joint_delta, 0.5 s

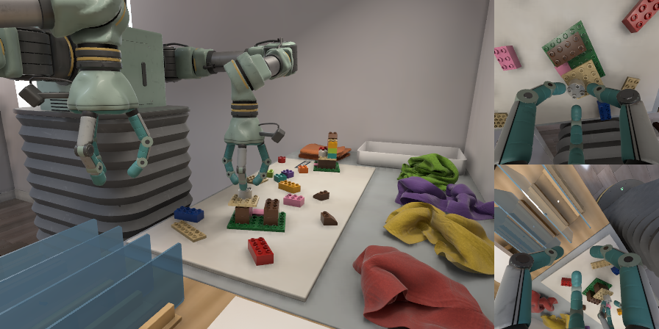R joints 87 63 -76 134 -126 123 99, 350 -282 190, 0 0 -100, -34 94 0, 47, tips 0 -31 146, 28 16 146, -27 16 147. L joints 93 16 -101 107 -120 95 -8, 430 16 104, 0 1 -100, 33 -94 -1, 38, tips 0 26 146, 24 -14 146, -24 -14 146. Torso joints 359. Base. Camera 758 -608 317, -45 86 -24, 89 46 0

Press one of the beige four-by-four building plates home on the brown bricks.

R500500500500500500500501t500500500i499500500m500500500 L505495506495506503497495t500498500i497501500m502501500 B500500500
